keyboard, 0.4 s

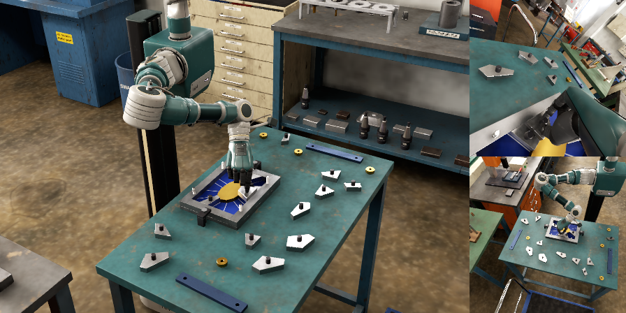R 11 934 1309, 1 100 -4, 3 -4 -100, 2, tips 15 34 124, 16 56 126, 6 45 63, -10 43 56, -22 42 51. Base. Camera 993, -1 53 85, 100 3 0

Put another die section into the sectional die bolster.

> f10 x2
